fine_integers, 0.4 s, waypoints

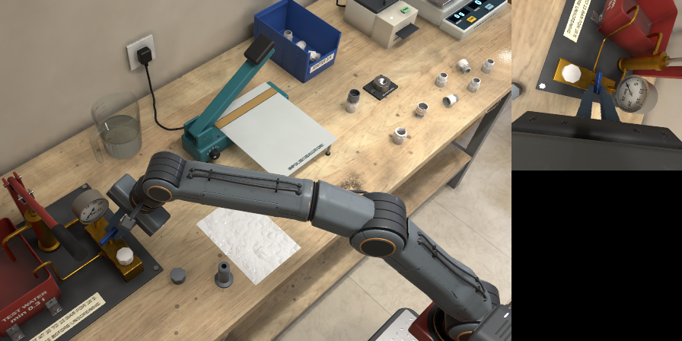R 777 531 978, 39 32 -86, 87 19 46, 16. Camera 126 760 2042, 42 -44 -79, -68 -74 4
77695,53140,97753,17707,23251,7711,1588

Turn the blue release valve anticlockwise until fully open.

76911,52955,97929,20804,21329,8066,0
